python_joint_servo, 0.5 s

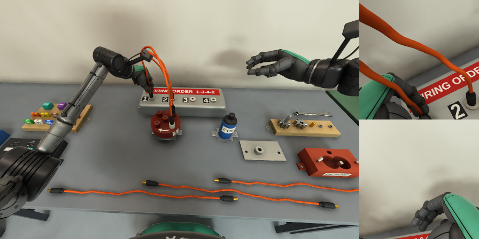R joints 138 77 -146 112 -9 9 173, 532 -207 265, 19 90 -40, 98 -18 6, 23, tips 15 28 124, 24 66 125, 6 66 125, -10 40 66, -21 39 59. L joints 44 27 -28 92 36 -76 34, 603 143 123, 1 -27 -96, -100 0 -1, 3, tips 15 -38 123, 24 -53 125, 6 -58 125, -10 -42 58, -22 -42 53. Torso joints 305. Base. Camera 108 2 499, 66 2 -75, 3 -100 0
right.servo_j([2.416, 1.344, -2.554, 1.960, -0.154, 0.159, 3.011])
right.gripper.move(0.023)
right.move_thumb(0.015, 0.028, 0.124)
right.move_index(0.024, 0.066, 0.125)
right.move_middle(0.006, 0.066, 0.125)
right.move_ring(-0.010, 0.040, 0.066)
right.move_little(-0.021, 0.039, 0.059)
left.servo_j([0.773, 0.475, -0.494, 1.614, 0.636, -1.326, 0.589])
left.gripper.move(0.003)
left.move_thumb(0.015, -0.038, 0.123)
left.move_index(0.024, -0.053, 0.125)
left.move_middle(0.006, -0.058, 0.125)
left.move_ring(-0.010, -0.042, 0.058)
left.move_little(-0.022, -0.042, 0.053)
torso.move(0.305)
base.move(0.000, 0.000, 0.000)

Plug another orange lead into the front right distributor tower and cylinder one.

right.servo_j([2.396, 1.336, -2.536, 1.951, -0.144, 0.160, 3.005])
right.move_thumb(0.015, 0.027, 0.125)
left.servo_j([0.749, 0.469, -0.503, 1.590, 0.627, -1.292, 0.581])
left.gripper.move(0.000)
left.move_thumb(0.016, -0.042, 0.122)
left.move_index(0.023, -0.051, 0.124)
left.move_middle(0.006, -0.054, 0.124)
left.move_ring(-0.010, -0.043, 0.056)
left.move_little(-0.022, -0.042, 0.052)
